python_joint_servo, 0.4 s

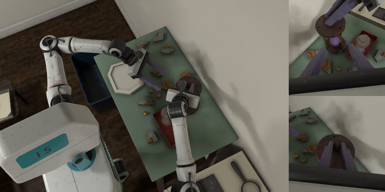R joints 72 0 -66 82 -135 64 27, 580 190 206, 52 57 -63, 74 -68 0, 22. L joints 72 87 -66 122 -81 50 -10, 476 268 207, 52 -49 -70, -68 -73 0, 70. Torso joints 360. Base. Camera 235 -337 1370, 11 43 -89, 91 -40 -8
right.servo_j([1.250, 0.007, -1.145, 1.433, -2.360, 1.119, 0.477])
right.gripper.move(0.022)
left.servo_j([1.255, 1.513, -1.158, 2.129, -1.406, 0.881, -0.180])
left.gripper.move(0.070)
torso.move(0.360)
base.move(0.000, 0.000, 0.000)

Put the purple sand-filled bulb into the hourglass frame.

right.servo_j([1.233, 0.012, -1.155, 1.436, -2.374, 1.103, 0.480])
right.gripper.move(0.000)
